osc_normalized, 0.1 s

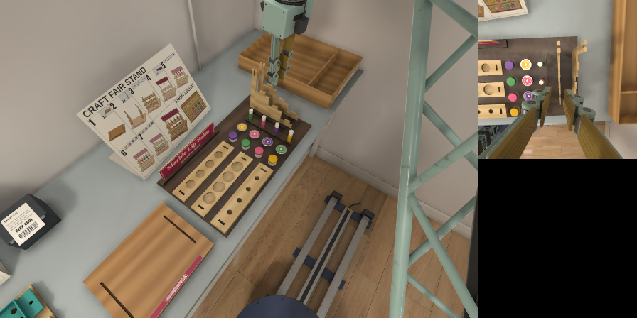R 665 558 1038, 0 0 -100, 98 -17 0, 28. Base. Head 37 57. Camera 36 252 1562, 43 33 -84, 60 -80 0

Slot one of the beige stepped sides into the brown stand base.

[0.010, -0.002, 0.001, -0.001, 0.003, 0.074, 0.69, 0.000, 0.000, 0.000, 0.000, 0.000]
